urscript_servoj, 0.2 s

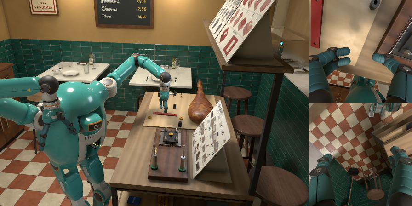R joints 16 130 23 113 137 -95 -53, 301 -321 1194, 0 0 -100, 0 100 0, 126, tips 0 -75 146, 12 74 147, -12 74 147. L joints 82 119 -76 119 -73 78 -26, 312 472 1006, 0 -1 -100, 71 -71 1, 44, tips 0 33 132, 12 -28 131, -12 -28 131. Torso joints 471. Base. Camera 1116 -816 1767, -51 75 -42, 82 57 1
servoj([0.2814, 2.2662, 0.4001, 1.9803, 2.3877, -1.6537, -0.9236]) # right
rq_move(0) # right
set_thumb([0.000, -0.075, 0.146]) # right
set_index([0.012, 0.074, 0.147]) # right
set_middle([-0.012, 0.074, 0.147]) # right
servoj([1.4370, 2.0755, -1.3328, 2.0811, -1.2673, 1.3651, -0.4600]) # left
rq_move(167) # left
set_thumb([0.000, 0.033, 0.132]) # left
set_index([0.012, -0.028, 0.131]) # left
set_middle([-0.012, -0.028, 0.131]) # left
set_torso([0.471])
set_base([0.000, 0.000, 0.0000])

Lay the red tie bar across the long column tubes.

servoj([0.2787, 2.2686, 0.4004, 1.9793, 2.3877, -1.6524, -0.9250]) # right
servoj([1.4078, 2.1746, -1.4495, 2.0123, -1.2607, 1.2822, -0.8055]) # left
rq_move(171) # left
set_thumb([0.000, 0.032, 0.130]) # left
set_index([0.012, -0.027, 0.130]) # left
set_middle([-0.012, -0.027, 0.130]) # left
set_base([0.000, 0.000, 0.0001])
